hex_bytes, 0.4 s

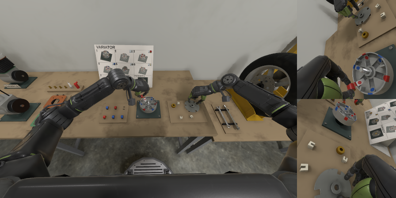R 295 520 387, -1 100 0, -95 -1 31, 19, tips 15 23 124, 15 71 125, 6 43 74, -10 40 66, -21 39 60. L -42 450 385, -11 96 25, -91 0 -42, 1, tips 15 -36 124, 16 -59 125, 6 -44 65, -10 -40 58, -21 -39 52. Base. Head -1 51. Camera 1353, 0 78 62, 100 0 0

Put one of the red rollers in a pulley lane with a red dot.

8028067FB800800800CCB8008008008008008008008008008008008008008008008AE6DB9277AB80F701FFF8008008008008008008017F97F37FB7F57F27FB7F37FE800800800800800
